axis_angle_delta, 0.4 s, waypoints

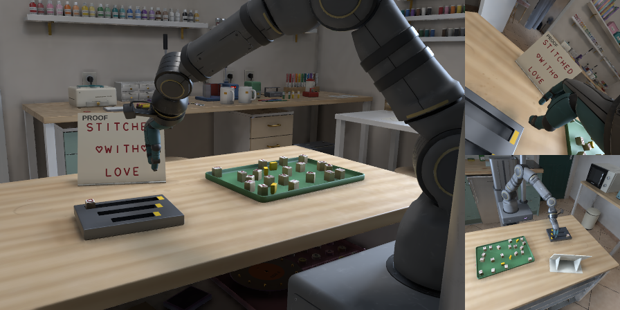R 567 211 87, 9 3 -100, 97 -22 8, 16, tips 13 19 104, 13 59 105, 5 36 62. Base. Camera -261 568 307, 81 -54 -22, -55 -83 1

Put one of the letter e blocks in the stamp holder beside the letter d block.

position: 0.4 -18.2 0.6; rotation: -0.05 0.32 -0.95 6.6; gripper: 1.6; thumb: 0.0 -0.1 0.0; index: 0.0 0.0 0.0; middle: 0.0 0.0 0.1
